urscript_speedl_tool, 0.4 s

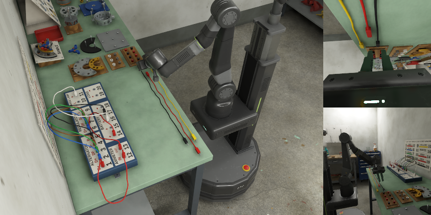R -108 1082 1286, -32 71 63, -89 0 -46, 19. Base. Camera 1146, -1 74 67, 100 1 0

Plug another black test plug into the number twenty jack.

speedl(in_tool([0.011, -0.004, 0.018, 0.00, -0.01, -0.01]), a=5)
rq_move(211)
set_base([0.000, 0.000, 0.000])
